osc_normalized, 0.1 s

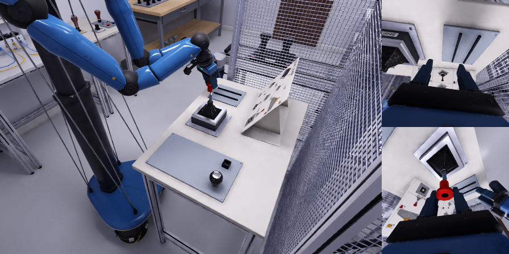R 527 178 229, 21 26 -94, -78 63 0, 38. L 505 399 126, 48 -17 -86, 33 95 0, 60. Base. Camera 686 -707 786, -20 70 -68, 96 28 0

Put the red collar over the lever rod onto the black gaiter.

[0.009, 0.010, -0.001, -0.009, -0.008, 0.010, 0.38, 0.000, 0.000, 0.000, 0.000, 0.000, 0.000, -0.28, 0.000, 0.000, 0.000]
